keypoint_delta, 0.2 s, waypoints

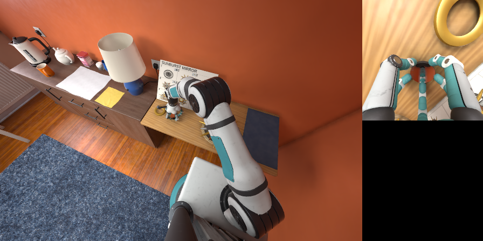R -52 813 514, 0 100 0, 73 0 68, 55, tips 0 -35 147, 33 -11 148, 21 29 147, -21 29 147, -34 -11 147. Base. Camera 830, 0 87 50, 100 0 0

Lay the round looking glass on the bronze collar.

R500500500512501511489501489t500508497i490503496m494491496r507492496l509503496 B500500500
